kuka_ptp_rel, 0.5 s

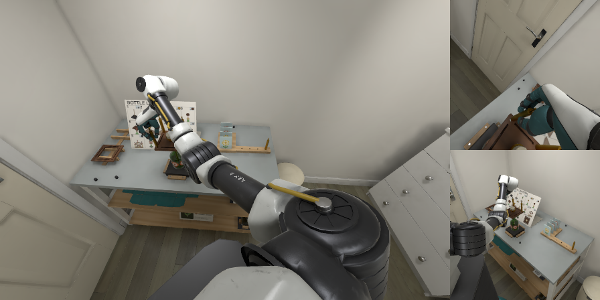R joints 60 3 60 34 -99 -51, 646 -163 1012, -2 0 -100, 50 87 -1, 6, tips 14 35 125, 24 56 126, 6 57 125, -10 42 58, -21 41 52. Torso joints 374. Base. Head -41 46. Camera 64 -56 1476, 51 -46 -73, -66 -75 1

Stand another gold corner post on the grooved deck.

PTP_REL {A1 -0.33, A2 -0.04, A3 -0.32, A4 -0.07, A5 0.56, A6 -0.33}
GRIP(0.0)
